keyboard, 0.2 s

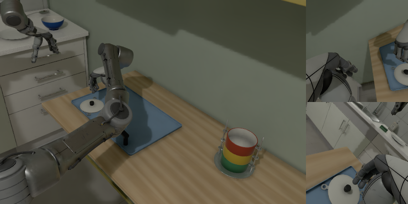R -202 724 1123, -2 100 0, -90 -2 43, 67, tips 10 -3 134, 25 79 135, 7 80 135, -11 80 131. L -431 559 1135, 0 100 0, -45 0 -89, 104, tips 9 10 133, 25 -112 135, 6 -113 135, -11 -113 131. Base. Camera 830, 4 56 83, 100 -7 0

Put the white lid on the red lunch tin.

R> a32 f19 w18 q6 l1 x6 thumb 0 4 0 L> a1
